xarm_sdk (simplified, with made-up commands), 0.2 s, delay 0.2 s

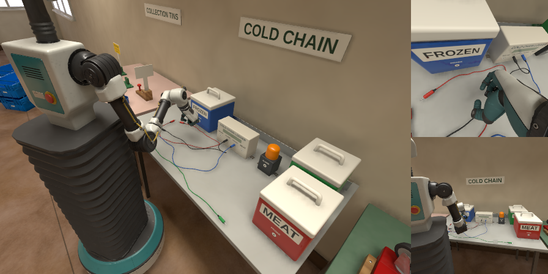R 421 -324 97, 14 37 -92, 32 -89 -31, 14, tips 17 26 106, 17 68 108, 6 43 74, -10 40 66, -21 39 59. Base. Camera -535 -751 771, 76 25 -60, 34 -94 4
arm.set_servo_cartesian([421.1, -324.0, 97.1, -161.3, -14.2, 15.2])
arm.set_gripper_position(126)
arm.move_thumb(17.1, 26.3, 106.2)
arm.move_index(17.4, 67.8, 107.5)
arm.move_middle(5.8, 43.2, 73.9)
arm.move_ring(-9.9, 40.0, 65.8)
arm.move_little(-21.5, 38.8, 59.5)
base.move(0.0, 0.0, 0.0)

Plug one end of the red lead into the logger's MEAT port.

arm.set_servo_cartesian([452.0, -294.8, 73.8, -160.4, -16.3, 37.6])
arm.move_thumb(16.7, 26.5, 106.0)
arm.move_index(17.4, 67.6, 107.3)
arm.move_middle(5.8, 43.5, 73.5)
arm.move_little(-21.3, 38.8, 59.5)
base.move(0.0, 0.2, 0.0)
